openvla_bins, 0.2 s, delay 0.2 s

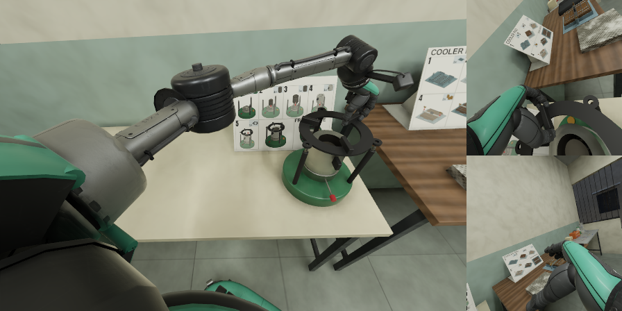R 555 140 12, -2 -37 93, 85 -50 -18, 96, tips 15 -12 123, 21 106 124, 4 106 125, -13 107 122, -28 104 102. L 360 -112 547, 4 68 73, -86 39 -32, 43, tips 14 -16 124, 25 -73 125, 6 -75 125, -10 -43 56, -22 -42 51. Base. Head 30 43. Camera 597, -4 -68 -73

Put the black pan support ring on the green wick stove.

128 128 128 128 128 128 255 128 128 128 128 128 128 128 128 128 128 128 128 128 128 128 128 128 128 128 128 128 74 128 128 128 128 128 128 128 128 128 128 128 128 128 128 128 128 128 128 128 128
